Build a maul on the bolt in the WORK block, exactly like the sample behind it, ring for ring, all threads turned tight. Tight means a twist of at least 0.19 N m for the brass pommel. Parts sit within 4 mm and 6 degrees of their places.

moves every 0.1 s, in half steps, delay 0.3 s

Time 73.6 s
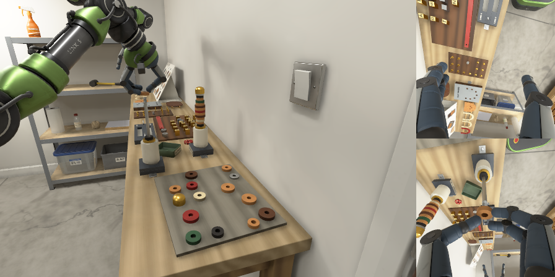C521 R451530428488593536405500468013t500485629i512517631m488510629e407522336 L403520565500600500408500460126t500575645i512426647m488426647e385448494

R499506496
R499508496
R499510496
R498510498
R498508498
R498504498
hold
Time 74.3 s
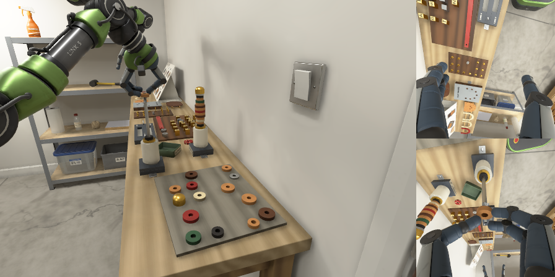C521 R451531428488593536405500468013t500485629i512517631m488510629e406522335 L403520565500600500408500460126t500575645i512426647m488426647e385448494

hold
hold
R499510496
R499524496502500500500
R499550496504500501500
R499572496506500501500
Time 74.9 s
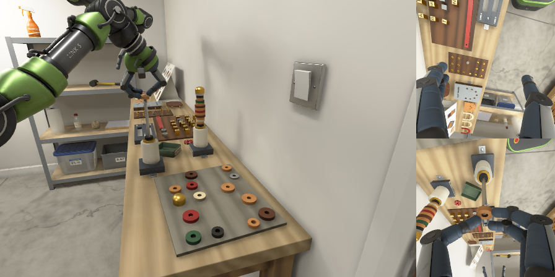C521 R451532428488593536405500468013t500485629i512517631m488510629e406523335 L403520565500600500408500460126t500575645i512426647m488426647e385448494

R499592496
R499600496504500501500
R499598496
R499588496t500505497i500495499
R500566498t500506496i500495498m500499499
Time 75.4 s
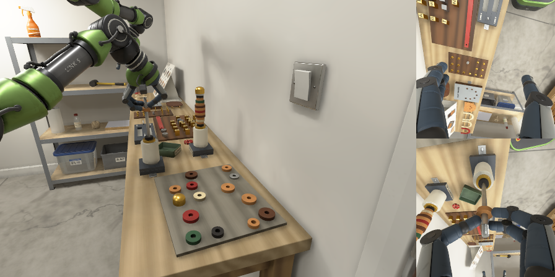C521 R451546428487592538405500468013t500485629i512517631m488510629e403525328 L403520565500600500408500460126t500575645i512426647m488426647e385448494

R498544498t500505497i500495499
R498524498t500504498i500495498m500501500
Rt500503498m500501501
hold
R499498496
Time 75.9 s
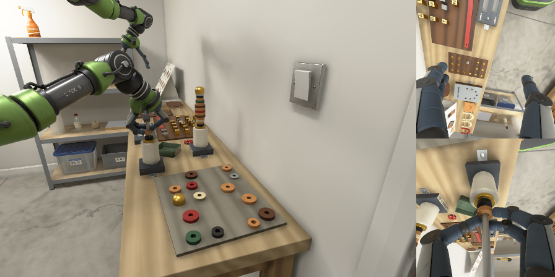C521 R451562428487591538405500468012t500485629i512518632m488510629e401526325 L403520565500600500408500460126t500575645i512426647m488426647e385448494

hold
hold
Rt500502499i500498499
Rt500501500i500500501
Rt500498500i500502500m500502500
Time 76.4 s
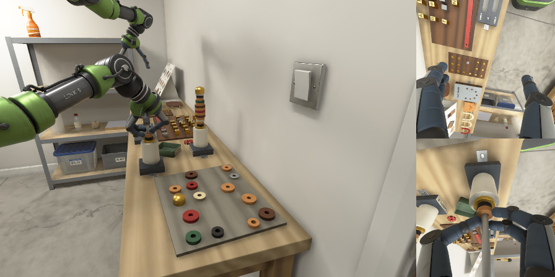C521 R451563428487591539405500468013t500485629i512518631m488511630e401526325 L403520565500600500408500460126t500575645i512426647m488426647e385448494

Rt500497500i500503500m500503500
Rt500495500i500504499m500505500
Rt500492500i500508499m500511500
Rt500490501m500513501
Rm500511501
hold
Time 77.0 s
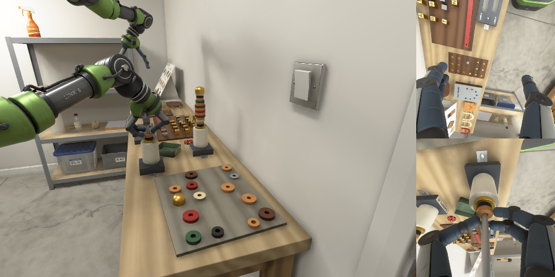C521 R451563428487591538405500468022t500480629i512522631m488515630e401526325 L403520565500600500408500460126t500575645i512426647m488426647e385448494

hold
Rt500499500m500502500
hold
R501492494
R502482486
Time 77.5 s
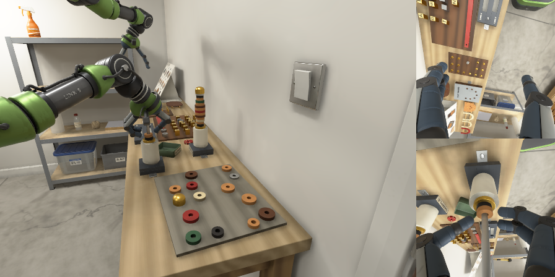C521 R451563428487591539405500468038t500472630i512527631m488526630e401526325 L403520565500600500408500460126t500575645i512426647m488426647e385448494

R511480465
R523484434
R538496414500508500500
R549508410500520500500
R557518419500532500500
R564524432498540500500
